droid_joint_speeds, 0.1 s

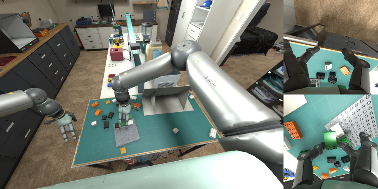R joints 100 0 -118 94 -62 8 24, 469 42 94, 1 -1 -100, -93 36 -1, 24, tips 0 -22 144, 23 80 144, 0 21 146, -23 87 142. L joints 99 65 -123 103 -64 -2 -44, 463 410 62, 0 0 -100, 99 16 0, 60, tips 0 40 145, 23 -102 129, 0 -38 146, -23 -102 129. Torso joints 853. Base. Camera 132 -9 696, 64 -10 -76, -15 -99 0

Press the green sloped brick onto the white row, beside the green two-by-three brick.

[0.11, -0.03, -0.12, 0.30, 0.17, -0.08, -0.99, 0.92, 0.000, 0.000, 0.000, 0.000, 0.000, 0.000, 0.000, 0.000, 0.000, 0.000, 0.000, 0.000, 0.00, 0.00, 0.00, 0.00, 0.00, 0.00, 0.00, 0.52, 0.000, 0.000, 0.000, 0.000, 0.000, 0.000, 0.000, 0.000, 0.000, 0.000, 0.000, 0.000, 0.000, 0.000, 0.000, 0.00]
